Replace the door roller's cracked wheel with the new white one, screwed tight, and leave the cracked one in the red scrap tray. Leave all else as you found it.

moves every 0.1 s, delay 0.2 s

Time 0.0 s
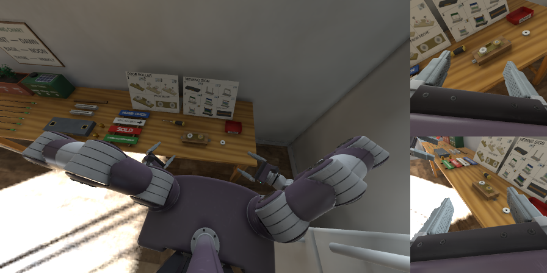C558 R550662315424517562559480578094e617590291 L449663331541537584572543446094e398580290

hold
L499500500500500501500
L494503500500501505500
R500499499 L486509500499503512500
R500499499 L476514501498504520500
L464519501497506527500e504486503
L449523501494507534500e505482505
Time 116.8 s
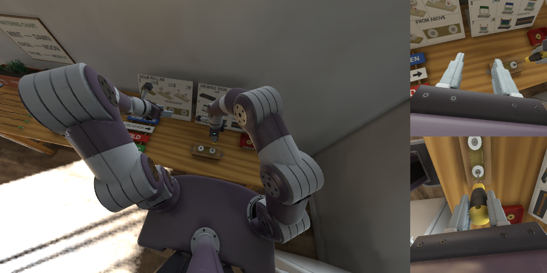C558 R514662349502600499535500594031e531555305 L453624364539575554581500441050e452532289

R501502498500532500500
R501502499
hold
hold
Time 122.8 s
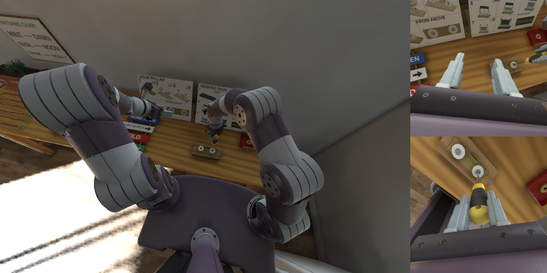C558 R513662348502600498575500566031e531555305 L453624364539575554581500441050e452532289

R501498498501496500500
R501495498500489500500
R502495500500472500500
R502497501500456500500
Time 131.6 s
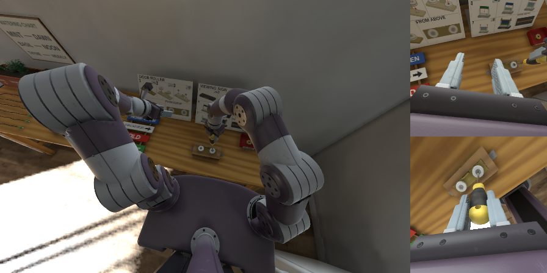C558 R512662348499600499558499419031e531555305 L453624364539575554581500441050e452532289

R500502501500555500500
R501502501500555500500
R502502500501555501500
R502502500501555500500
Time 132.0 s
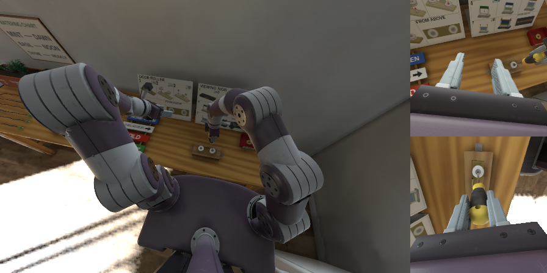C558 R511662349499600500480500402031e531555305 L453624364539575554581500441050e452532289

R502502501500555500500
R502502500500555500500
R503502500501555500500
R503502499501555500500
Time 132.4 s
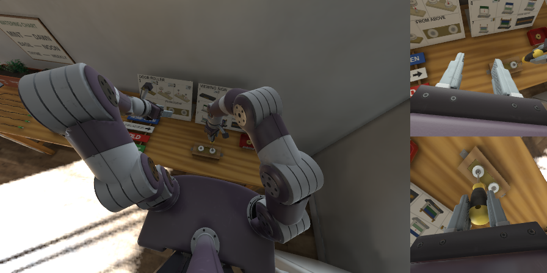C558 R512662350500600501415500448031e531555305 L453624364539575554581500441050e452532289

R503502499500555501500
R503502499500555501500
R503502498500555500500
R502502498501555500500
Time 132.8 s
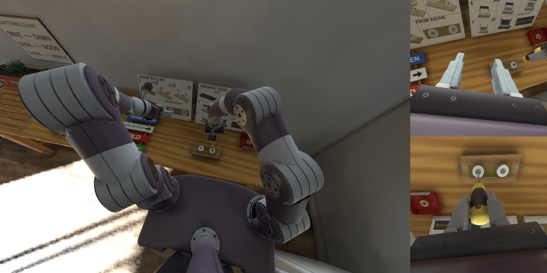C558 R513662350501600502404500528031e531555305 L453624364539575554581500441050e452532289

R502502497501555500500
R502502497501555500500
R502502497500555501500
R502502497500555501500
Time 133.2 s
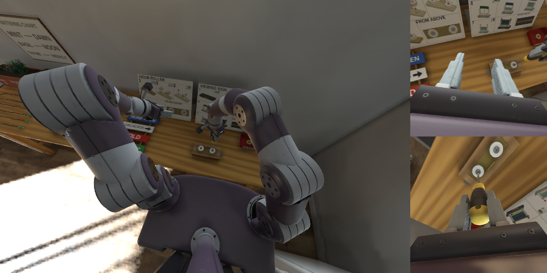C558 R514662349502600501455500590031e531555305 L453624364539575554581500441050e452532289

R501502497500555500500
R500502497501555500500
R500502496501555500500
R500502497501551500500
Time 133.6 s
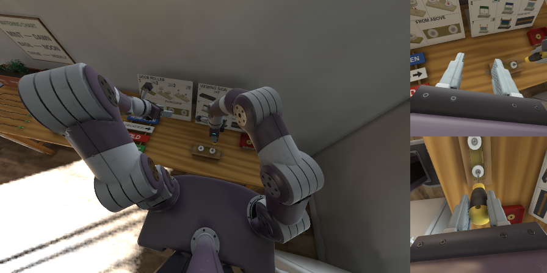C558 R514662349502600499536500593031e531555305 L453624364539575554581500441050e452532289

R500502498500532501500
R501502499500512501500
hold
hold
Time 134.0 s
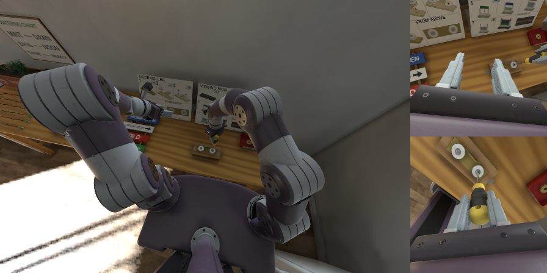C558 R514662348501600499575500566031e531555305 L453624364539575554581500441050e452532289

R500498499500496500500
R500495499500489500500
R501495500500472500500
R502497500500456500500
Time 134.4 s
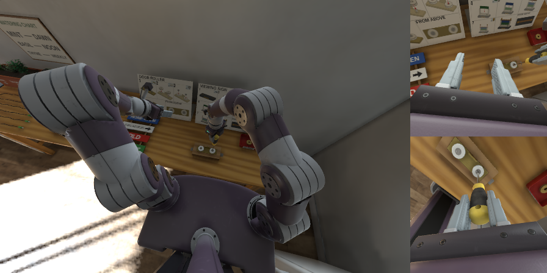C559 R514662348501600499570500572031e531555304 L453624364539575553581500441050e452532288

R502498501500449500500
R501499501500447500500
R500499501499446501500
R500499500499447500500
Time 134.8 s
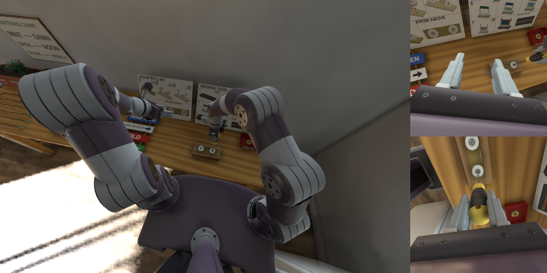C559 R514661349502600500504499600031e531554304 L453624364539575553581500441050e452532289

R500499500500448500500
R500499500500447500500
R499499500499447500500
R499499500499447500500
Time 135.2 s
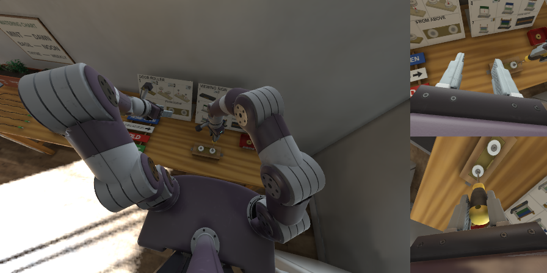C559 R513661349501600502430500571031e531554304 L453624364539575553581500441050e452532289

R499499499500447500500
R499499498500447501500
R499499498499447500500
R499499498500447500500
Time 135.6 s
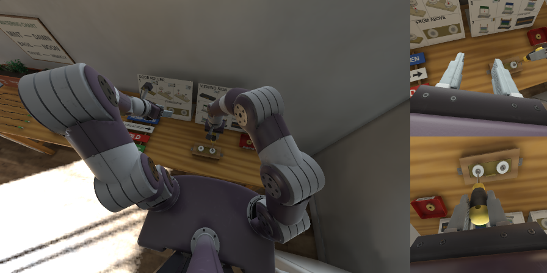C559 R513661350500600502400500498031e531554304 L453624364539575553581500441050e452532288

R499499498500447500500
R499499497500447500500
R500499497500447500500
R500499497500447500500
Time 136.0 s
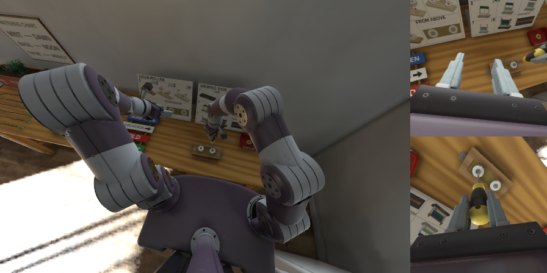C559 R512661349499600501433500426031e531554304 L453624364539575553581500441050e452532289

R500499497500447500500
R501499497500447500500
R502499497499447500500
R502498497499447500500
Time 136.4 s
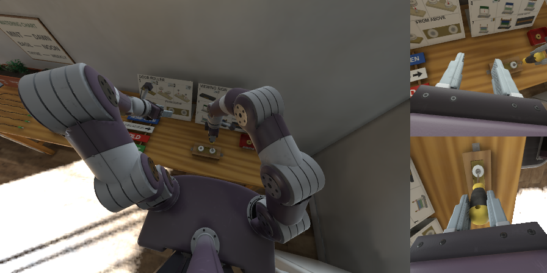C559 R512661348498600500507500400031e531554304 L453624364539575553581500441050e452532289

R502498497500447501500
R502500497500450501500
R502503498500469500500
R501505499
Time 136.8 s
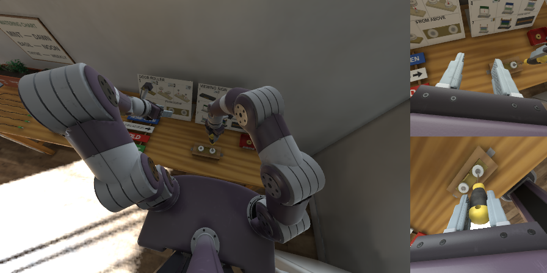C559 R512661348499600498576500435031e531554304 L453624364539575553581500441050e452532289

R500504499
R501503498501500500500
hold
hold
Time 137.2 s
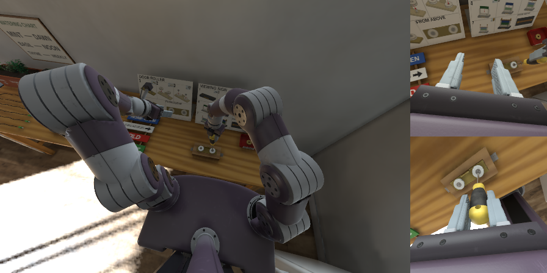C558 R512662348499600499582500443031e531555305 L453624364539575554581500441050e452532289

R501503500500509500500
R501503500500519500500
R501503499500522500500
R500502499500522500500
